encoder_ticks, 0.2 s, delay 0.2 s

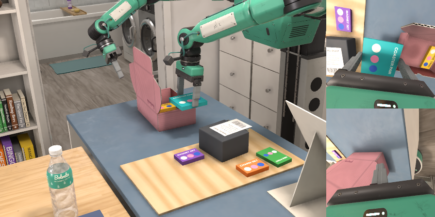R joints 90 36 -108 69 -48 69 -152, 678 -184 136, -20 52 -83, -17 -85 -49, 0. L joints 106 40 -122 108 90 -64 67, 571 200 143, 10 0 -100, 1 -100 0, 95. Torso joints 684. Base. Camera 1187 1379 676, -37 -84 -39, -90 42 -5
3073,2453,816,2837,1505,2838,316,0,3256,2500,658,3280,3068,1324,2811,95,684,0,0,2048

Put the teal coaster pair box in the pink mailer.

3075,2454,816,2839,1505,2838,317,0,3224,2320,699,3218,3089,1321,2907,84,682,0,0,2048
